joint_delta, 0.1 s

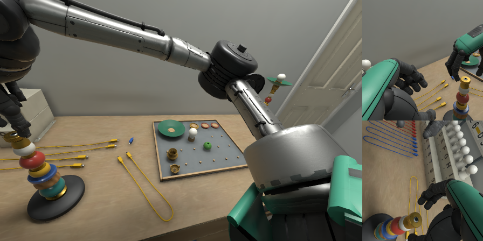R joints 124 28 -89 100 88 -68 38, 523 46 276, 0 -1 -100, 79 61 -1, 51, tips 15 14 124, 24 80 125, 7 79 125, -10 40 66, -22 39 59. L joints 76 47 -23 81 108 -88 -4, 563 210 326, -22 -57 -79, -73 63 -26, 39, tips 15 -20 124, 21 -74 125, 4 -74 125, -12 -75 122, -28 -77 109. Torso joints 164. Base. Head -41 24. Camera 172 -60 474, 58 -60 -55, -64 -76 15

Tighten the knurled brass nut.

R490504510495515506450499t500500500i500500500m500500500r500500500l500500500 L499501501500501500500499t500500500i500501500m500500500r500500500l500500500 B500500500
